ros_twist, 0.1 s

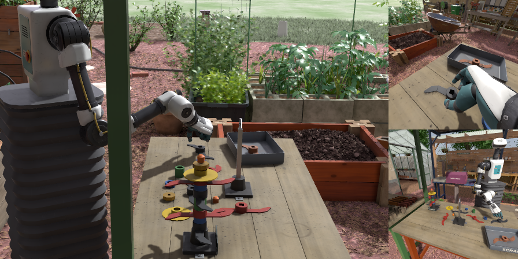R 485 -210 59, 9 49 -86, 98 -17 1, 30, tips 15 15 124, 15 78 125, 7 43 74, -10 40 66, -21 39 60. Base. Camera -561 -2064 788, 46 83 -31, 88 -48 1

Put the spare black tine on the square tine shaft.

twist: {linear: {x: 0.025, y: -0.006, z: -0.080}, angular: {x: -0.02, y: 0.08, z: 0.00}}
gripper: {position: 0.030}
thumb: {thumb_x: 0.000, thumb_y: 0.000, thumb_z: 0.000}
index: {index_x: 0.000, index_y: 0.000, index_z: 0.000}
middle: {middle_x: 0.000, middle_y: 0.000, middle_z: 0.000}
ring: {ring_x: 0.000, ring_y: 0.000, ring_z: 0.000}
little: {little_x: 0.000, little_y: 0.000, little_z: 0.000}
cmd_vel: {linear: {x: 0.000, y: 0.000}, angular: {z: 0.00}}
